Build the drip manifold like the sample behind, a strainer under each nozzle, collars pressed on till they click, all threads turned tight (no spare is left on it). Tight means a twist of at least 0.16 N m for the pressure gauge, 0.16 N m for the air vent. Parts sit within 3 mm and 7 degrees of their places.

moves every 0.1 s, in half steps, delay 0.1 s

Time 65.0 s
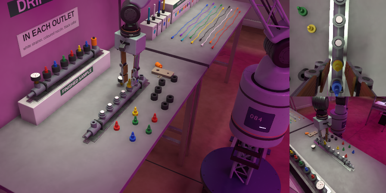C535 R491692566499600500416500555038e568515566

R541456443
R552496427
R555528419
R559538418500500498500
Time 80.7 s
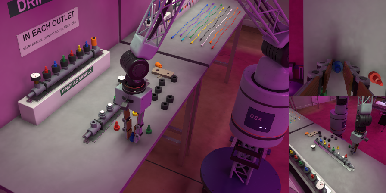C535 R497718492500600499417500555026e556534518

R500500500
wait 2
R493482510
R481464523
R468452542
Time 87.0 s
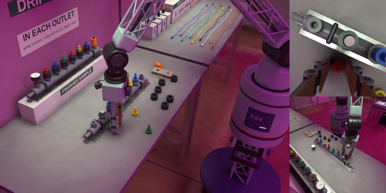C535 R479718508500600500519500598041e547539529

R500502500
R500502500500500500500
hold
hold
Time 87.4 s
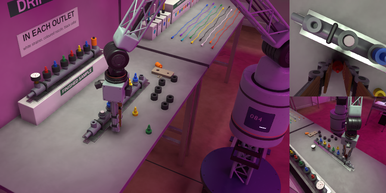C535 R479718508500600499519501598026e547539530

hold
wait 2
R500474500
R498444502500498500500
R494416504500488500500
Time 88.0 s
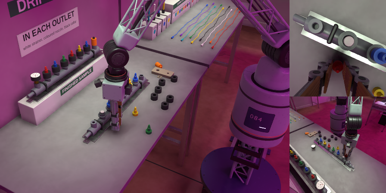C535 R479712508499600499518501598026e550535531

R486410505500474498500
R480430507502458498500
R475460510502444498500
R469480510500438500500
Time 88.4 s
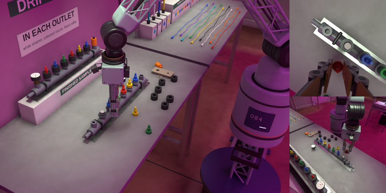C535 R476697509500600500494500600026e556529533

R471482512500438500500
R471484512500440502500
R471486510500440502500
R471486510500438500500
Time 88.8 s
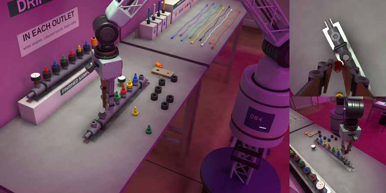C535 R469693512500600499443501582026e554530536

R473490510500440500500
R477504509500454502500
R484516507500468502500
R492514502500484502500
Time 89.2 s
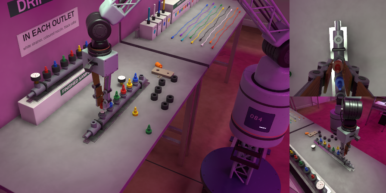C535 R463693514501600499418501557026e551533537

hold
hold
hold
R500516500
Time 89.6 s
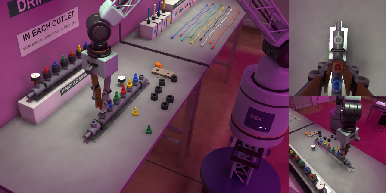C535 R463694514500600499417500555026e551533537

R500530498
R500534498
R502524500
R500512500
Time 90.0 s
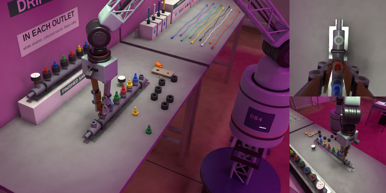C535 R463700514500600499417501555026e548536536

hold
hold
R500500500502500500511
hold
hold
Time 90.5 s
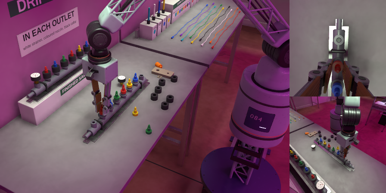C535 R463700514500600500417500555028e548536536

hold
hold
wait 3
R500474502
R506446508500498500513
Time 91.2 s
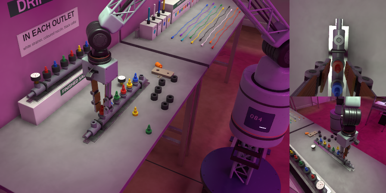C535 R464700514500600500417500555037e549535536

R524426525500494500500
R539430544500490500500
R556454563500486498500
R569484574500482498500
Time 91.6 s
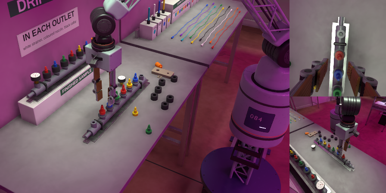C535 R470685521499600500414499550050e560523543

R571506578500482498500
R573510580502482498500
R571512580502480498500
R573514580502480496500
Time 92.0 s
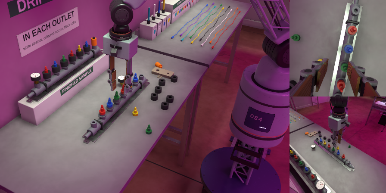C535 R485686538498600499407499538050e568515552

R573514580502482496500
R573514580504482496500
R573512580504482498500
R573514580504482498500
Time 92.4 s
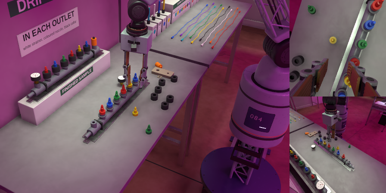C535 R501689555499600499403499524050e575510562

R573514580504482496500
R571514580502482496500
R571514580502482498500
R573512580504482498500
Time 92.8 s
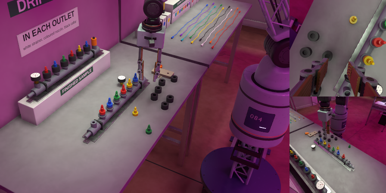C535 R515691571499600498401499512050e580507570

R573512580504480496500
R573514580504480496500
R571516580504482496500
R573514578504482498500
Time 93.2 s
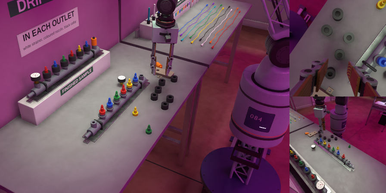C535 R531694589499600498400499497050e586504580

R571520580504482498500
R569528574504484496500
R549538555504488496500
R530540532504492498500
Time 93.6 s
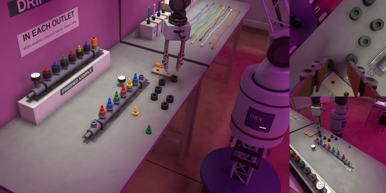C535 R548699607499600498402498482050e588505595

R513526513
hold
hold
R500500500
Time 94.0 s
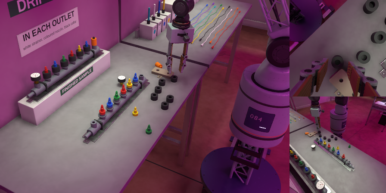C535 R551704610499600499402499480050e586507597

R500504502502500498500
R500526502
R498548500
R498558500
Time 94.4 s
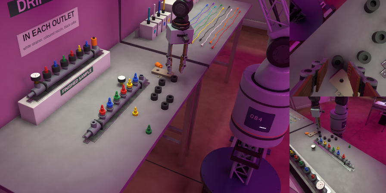C535 R551708610500600500402500480050e580511599

R502548500
R502528500
R500508500
hold
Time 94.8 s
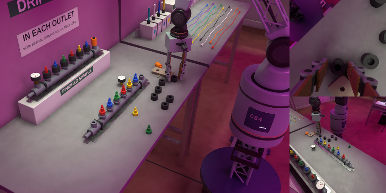C535 R551716610501600500402500480050e573516601

R500500500500500500476
hold
R500502500
hold
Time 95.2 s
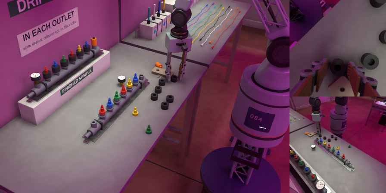C535 R551716610500600500402500480044e573516601

hold
hold
hold
hold
R494474498500502500500
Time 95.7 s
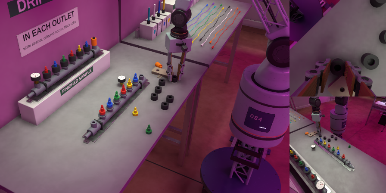C535 R551716610500600500402500480035e573516601

R484446493500504500500
R465430478500512500500
R438434466500518500500
R423442457500522498500
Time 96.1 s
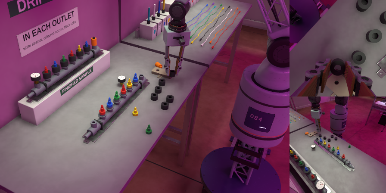C535 R543703606500600500401500489035e583508592

R415454451500526500500
R411462449498528502500
R411462449496526504500
R409462449496526504500
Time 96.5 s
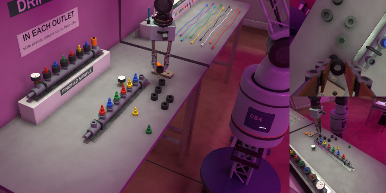C535 R527694596502600502400502506035e582507584

R409464447498528502500
R409466447498528502500
R411470451498526504500
R427486460496522504500
